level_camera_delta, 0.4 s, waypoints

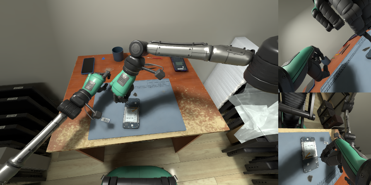R -58 418 280, -1 99 15, -68 10 -73, 0, tips 12 38 124, 21 48 122, 4 55 123, -9 33 67, -19 34 62. L -157 433 402, 26 63 73, -38 76 -52, 10, tips 17 -29 107, 18 -65 108, 6 -43 74, -10 -40 66, -21 -40 60. Base. Head 0 44. Camera 1258, 0 80 60, 100 0 0

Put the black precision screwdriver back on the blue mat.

R501502500499507500501t499508497i500499500m501494497r500500500l501500500 L500500500500500500499t500500500i500501500m500500500r500500499l500500500 B500500500 E500500
